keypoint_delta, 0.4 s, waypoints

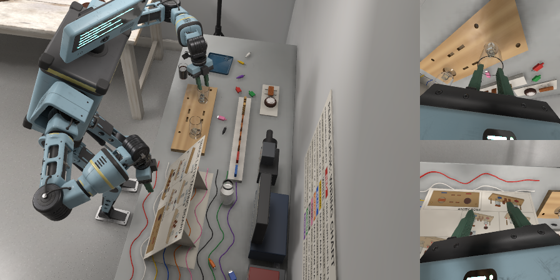R -191 1311 779, 13 99 1, -11 0 99, 72. L 2 1370 1324, 15 97 -21, 80 0 59, 29. Base. Camera 1492, 2 80 59, 100 -2 0

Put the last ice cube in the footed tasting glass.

R500500500 L503492504499500501499500501
